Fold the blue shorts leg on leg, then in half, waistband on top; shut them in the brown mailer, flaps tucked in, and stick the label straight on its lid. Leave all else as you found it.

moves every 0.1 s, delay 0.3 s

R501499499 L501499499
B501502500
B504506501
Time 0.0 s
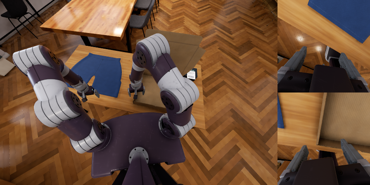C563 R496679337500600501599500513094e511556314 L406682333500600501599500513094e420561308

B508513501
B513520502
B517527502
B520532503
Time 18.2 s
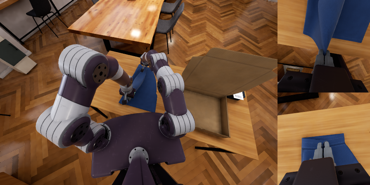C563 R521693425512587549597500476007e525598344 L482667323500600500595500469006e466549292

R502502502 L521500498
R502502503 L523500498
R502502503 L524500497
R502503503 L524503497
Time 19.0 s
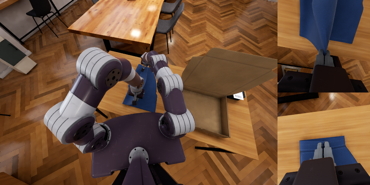C563 R522695428512587549597500476007e526603345 L498669322499600500595500469006e476552292

R502505502 L521523496
R502505501 L519523496
R502504501 L516523496
R502505501 L513522496
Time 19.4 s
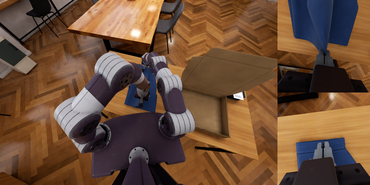C563 R524698430512587549597500476007e526606346 L508677320500600500595500469006e484560295

R502506500 L512523497
R501506500 L512525497
R501506500 L511526498
R502506500 L510527497
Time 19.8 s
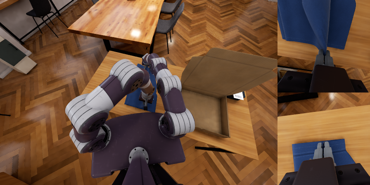C563 R525701430512587549597500476007e527609346 L514688319500600500595500469006e491568297

R502507499 L509527497
R501505499 L508524498
R501505499 L506520498
R500503499 L504514498
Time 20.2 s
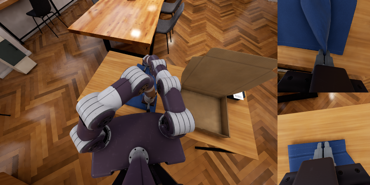C563 R525704431512587549597500476007e527613346 L519699318500600500595500469006e497579299

L503510498
R500499498 L499499499500500500500
hold
hold
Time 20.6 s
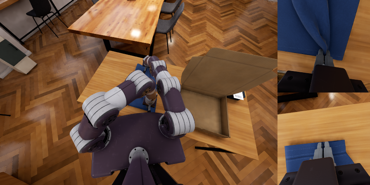C563 R526705431512587549597500476007e528614346 L520704318500600500595500469006e499583300

R500499499
hold
R500499498500500500508
R501499498
R504500497500501500515
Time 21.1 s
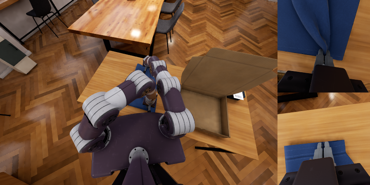C563 R526705431512587549597500476007e528614346 L520704318500600499595500469006e499583300

R507500496
R508500496500500499515
R508500496
R509500496
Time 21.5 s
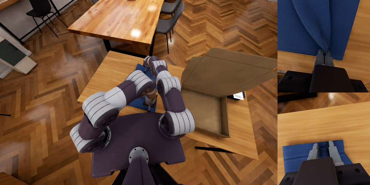C563 R528706430512587548597500475030e529613346 L520704318500600499595500469006e499583300

R510499495
R510499495
R510499495
R511498495
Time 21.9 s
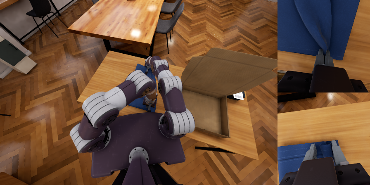C563 R532706429512587548597500476045e530613346 L520704318500600499595500469006e499583300

R511498495
R511498495
R512499495
R512499495
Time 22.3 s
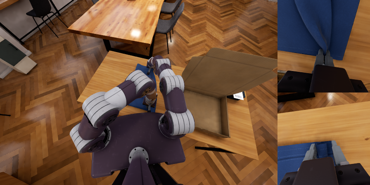C563 R537706427512587549597500476045e534610346 L520704318500600499595500469006e499583300

R512499495
R512498494
R513496493
R513493493
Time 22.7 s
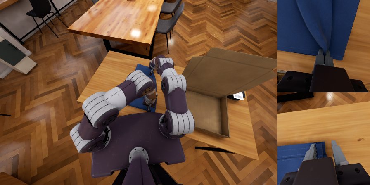C563 R542706425512587549597500476045e537608346 L520704318500600499595500469006e499583300

R513491492
R512489490
R510486489
R508483487
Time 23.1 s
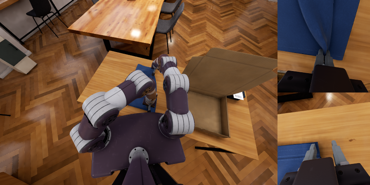C563 R548704423512587549597500476045e540604345 L520704318500600499595500469006e499583300

R507481485
R506479483
R504480483
R503481486
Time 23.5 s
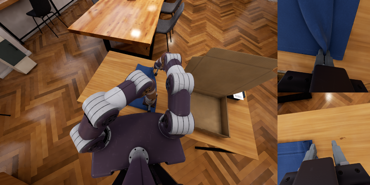C563 R552698418512586549597500476045e543596342 L520704318500600499595500469006e499583300

R502486489
R501492493
R500496496
hold
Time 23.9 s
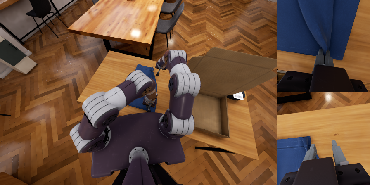C563 R554690412512587549597500476045e544588337 L520704318500600499595500469006e499583300

hold
hold
hold
R498499499
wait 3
